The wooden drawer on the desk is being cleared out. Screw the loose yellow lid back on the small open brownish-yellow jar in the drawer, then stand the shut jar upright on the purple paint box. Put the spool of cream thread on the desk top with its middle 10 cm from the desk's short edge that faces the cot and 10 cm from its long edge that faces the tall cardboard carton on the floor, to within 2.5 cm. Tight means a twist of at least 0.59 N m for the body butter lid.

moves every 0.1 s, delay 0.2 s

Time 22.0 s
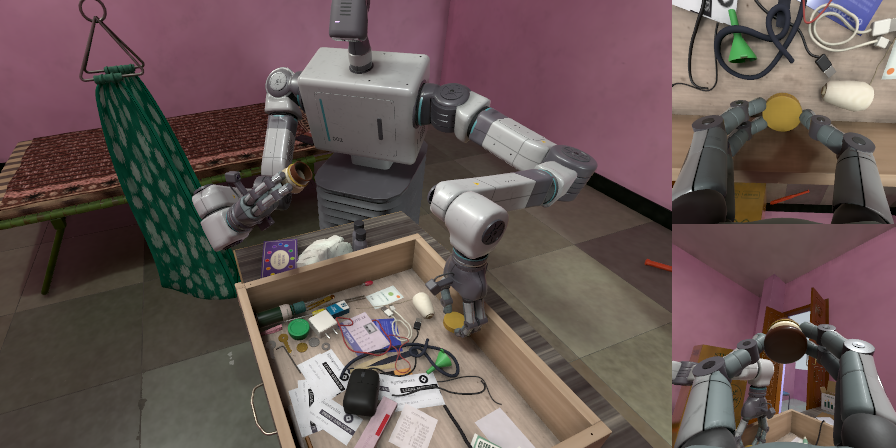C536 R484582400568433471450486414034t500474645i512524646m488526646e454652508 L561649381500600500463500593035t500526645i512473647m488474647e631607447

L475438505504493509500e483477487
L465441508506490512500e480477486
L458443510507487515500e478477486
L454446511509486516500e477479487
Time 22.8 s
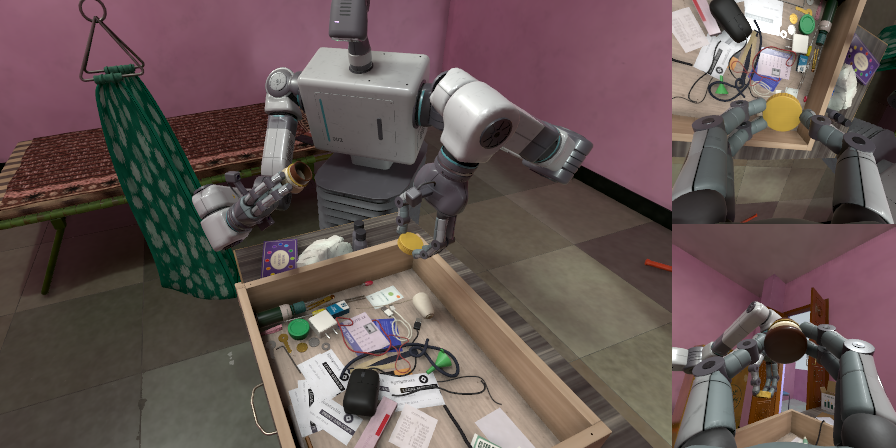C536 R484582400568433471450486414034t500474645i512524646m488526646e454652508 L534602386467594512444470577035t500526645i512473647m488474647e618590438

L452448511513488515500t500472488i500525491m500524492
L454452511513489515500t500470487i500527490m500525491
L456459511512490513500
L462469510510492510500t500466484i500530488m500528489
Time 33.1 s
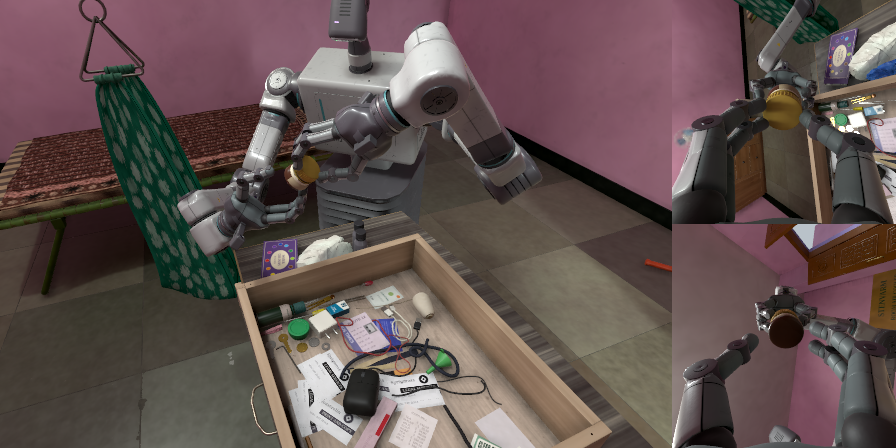C536 R479586400572436473568573507056t500463646i512536646m488536647e437647509 L495573395428564526568572511034t500525645i512473647m488476646e592597431

R451509507488516495500 L488524522480517493500
R446503505485522493500 L481534530475523491500
R444498504483526493500 L476540535472529490500
R443496503484528493500 L474542537473531489500e481504499
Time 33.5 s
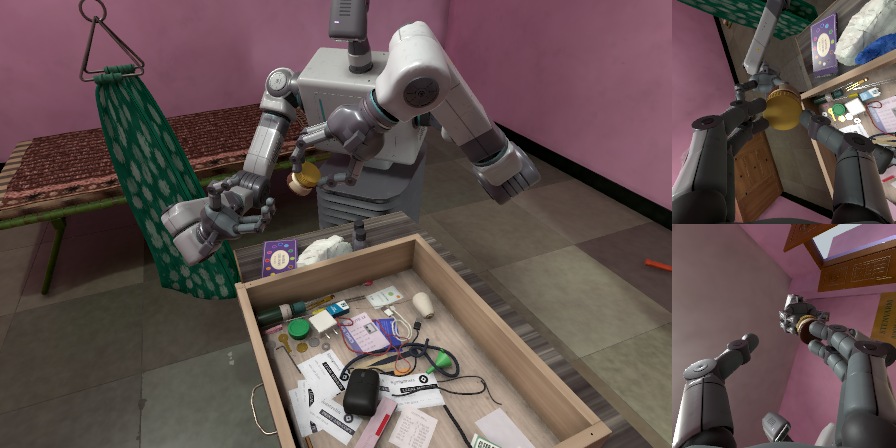C536 R462591403563428471571569486056t500463646i512536646m488536647e436652513 L493580401437574524573567483034t500525645i512473647m488476646e591597431

R449496503487526493500e514501495 L474543537475533488500e483494499
R455497502490524494500e516499493 L474544537477535487500e480491499
R467497502493518496500 L474544537479536486500e476486500
R478498502495512497500 L474545537482537486500i500535484e470489501
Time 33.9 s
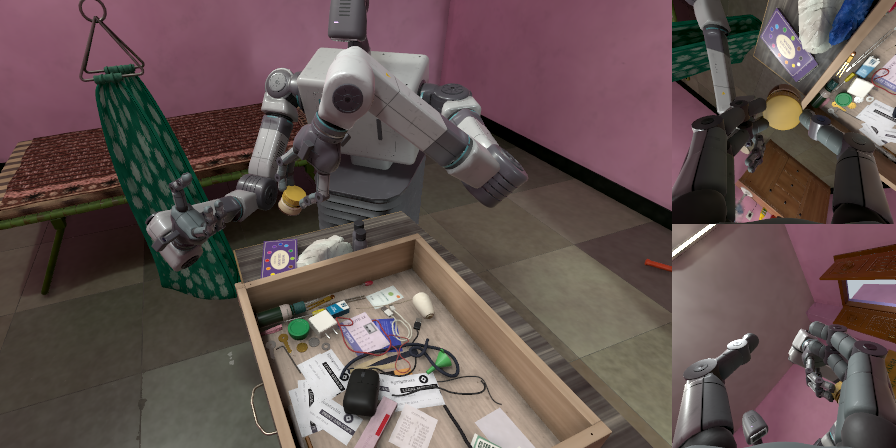C536 R439590403544417466564556447056t500463646i512536646m488536647e441655514 L483599415460590516561540432034t500525645i512473647m488476646e585598431

R489497502498506498500 L475544535485535486500e468486502
L477545534488533486500e465492503
L480546531492526488500e467502504
L483546527495518492500
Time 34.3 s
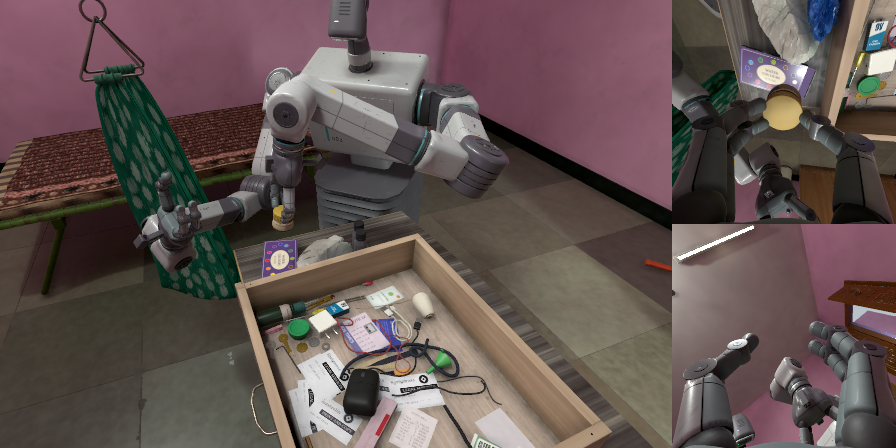C536 R431590403536414465557550435056t500463646i512536646m488536647e444654513 L473618429485599507523510403034t500525645i512473646m488476646e574593431

L487544521497510496500
L491541517
R502498501 L495536513500501500500
L497529508
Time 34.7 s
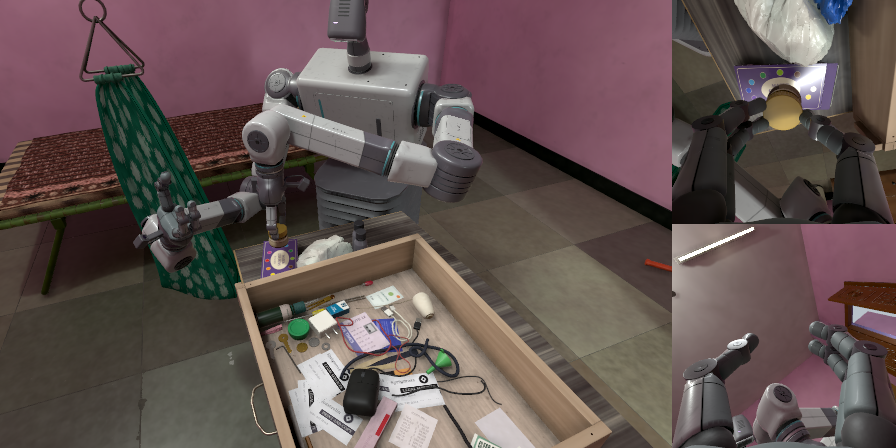C536 R430590403536414465557550435056t500463646i512536646m488536647e444655513 L466637439497600502500502400034t500525645i512473646m488476646e563596432

L499519504
L500511501
hold
L501500501
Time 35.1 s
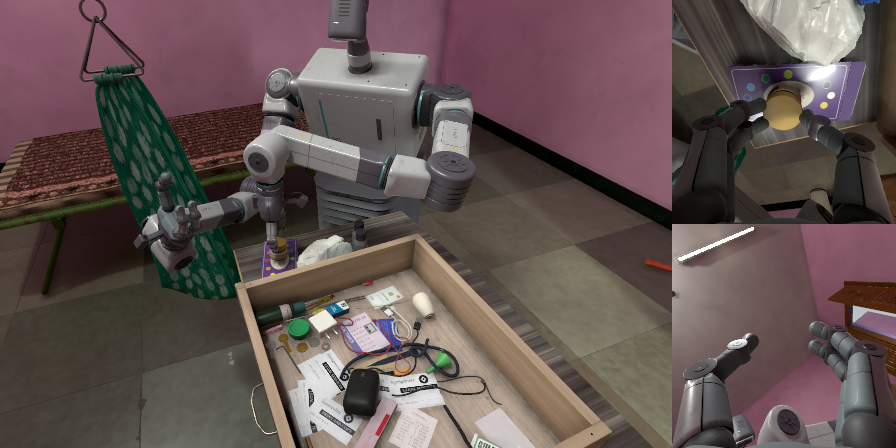C536 R431590403536414465557550435056t500463646i512536646m488536647e444655513 L465648441497600502500502400034t500525645i512473646m488476646e562602433

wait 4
L501498500
R502498501 L502498500
hold
hold
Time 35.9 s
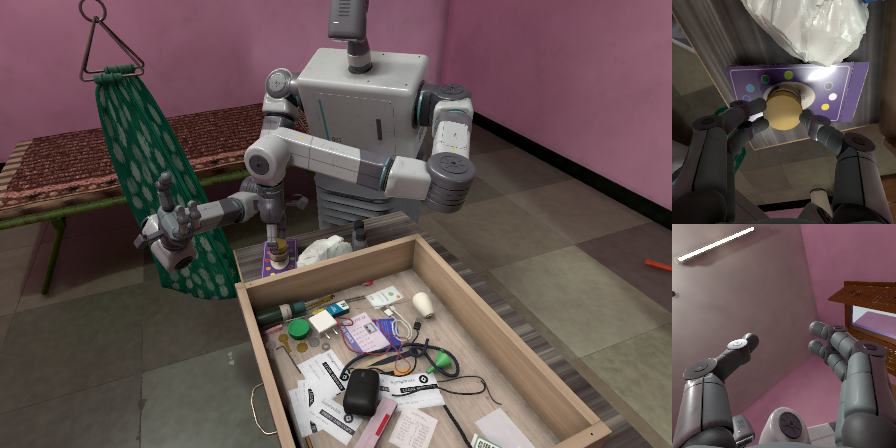C536 R431590403536414465557550435056t500463646i512536646m488536647e444655513 L465649441497600502500502400034t500525645i512473646m488476646e562603433

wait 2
L501500501
L501502501
L501503500
L501504500
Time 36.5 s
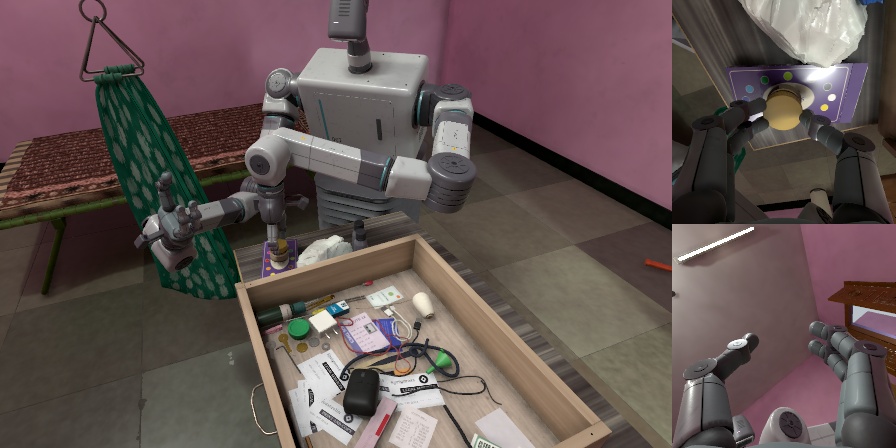C536 R431590403536414465557550435056t500463646i512536646m488536647e444655513 L465649441497600502500502400034t500525645i512473646m488476646e563603433

L501498501
hold
hold
hold
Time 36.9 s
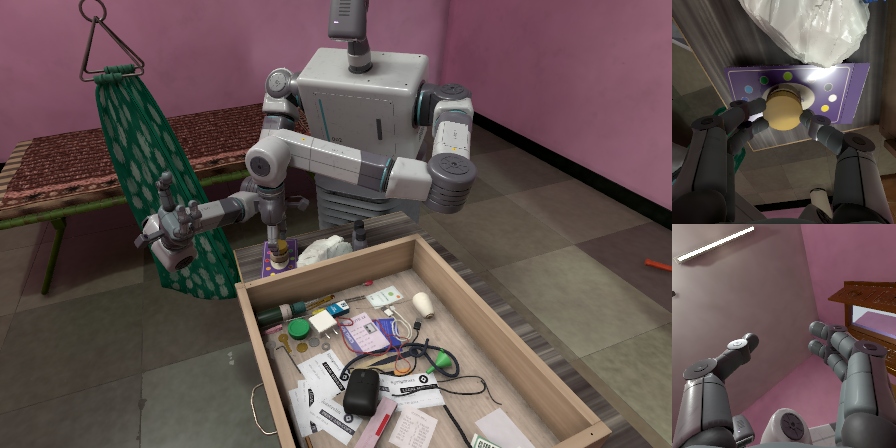C536 R431590403536414465557550435056t500463646i512536646m488536647e444655513 L465650441497600503500503400034t500525645i512474646m488476646e563604433

hold
hold
Lt500479493i500519494m500516495
Lt500499500i500501500m500501500
